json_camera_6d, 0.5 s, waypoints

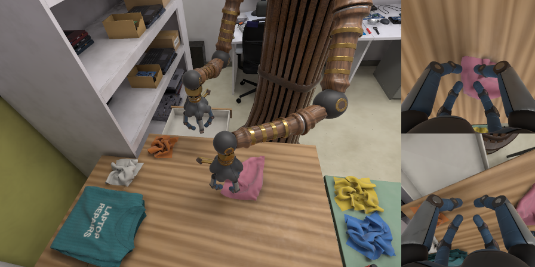R -4 -40 1063, 12 66 74, 21 71 -67, 44, tips 0 -32 179, 32 0 179, 0 32 179, -32 0 179. L 116 216 898, 12 65 75, -50 -61 61, 45, tips 0 32 178, 33 0 179, 0 -33 179, -32 0 179. Base. Camera 1699, -11 -66 -74
{"right": {"position": [-0.004, -0.040, 1.063], "rotation": [0.971, -0.231, 0.055, 0.207, 0.715, -0.668], "gripper": 0.044, "thumb": [0.000, -0.032, 0.179], "index": [0.032, 0.000, 0.179], "middle": [0.000, 0.032, 0.179], "ring": [-0.032, 0.000, 0.179]}, "left": {"position": [0.116, 0.216, 0.898], "rotation": [-0.858, 0.446, -0.256, -0.501, -0.610, 0.614], "gripper": 0.045, "thumb": [0.000, 0.032, 0.178], "index": [0.033, 0.000, 0.179], "middle": [0.000, -0.033, 0.179], "ring": [-0.032, 0.000, 0.179]}, "base": [0.000, 0.000, 0.000]}

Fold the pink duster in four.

{"right": {"position": [-0.004, -0.040, 1.063], "rotation": [0.971, -0.231, 0.054, 0.208, 0.715, -0.668], "gripper": 0.044, "thumb": [0.000, -0.032, 0.179], "index": [0.032, 0.000, 0.179], "middle": [0.000, 0.032, 0.179], "ring": [-0.033, 0.000, 0.179]}, "left": {"position": [0.122, 0.248, 0.934], "rotation": [-0.898, 0.384, -0.214, -0.426, -0.640, 0.639], "gripper": 0.046, "thumb": [0.000, 0.032, 0.178], "index": [0.032, 0.000, 0.179], "middle": [0.000, -0.032, 0.179], "ring": [-0.033, 0.000, 0.179]}, "base": [0.000, 0.000, 0.000]}
